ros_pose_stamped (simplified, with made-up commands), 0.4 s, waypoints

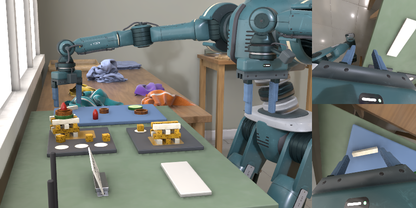R 558 -503 47, 1 1 -100, -94 -33 -1, 92. L 309 316 157, 0 0 -100, 97 -25 0, 50. Base. Camera 999 1126 382, -44 -87 -20, -89 45 0
right_pose: {position: {x: 0.5582, y: -0.5033, z: 0.0474}, orientation: {x: -0.815, y: 0.580, z: 0.002, w: 0.008}}
right_gripper: {position: 0.0921}
left_pose: {position: {x: 0.3087, y: 0.3161, z: 0.1572}, orientation: {x: -0.792, y: -0.610, z: 0.001, w: 0.001}}
left_gripper: {position: 0.0499}
base: {forward: 0.0000, left: 0.0000, turn_left: 0.000}

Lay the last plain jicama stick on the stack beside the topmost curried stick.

right_pose: {position: {x: 0.5559, y: -0.5032, z: 0.0303}, orientation: {x: -0.814, y: 0.581, z: 0.002, w: 0.008}}
left_pose: {position: {x: 0.3088, y: 0.3160, z: 0.1573}, orientation: {x: -0.792, y: -0.610, z: 0.001, w: 0.001}}
base: {forward: -0.0001, left: 0.0002, turn_left: 0.000}
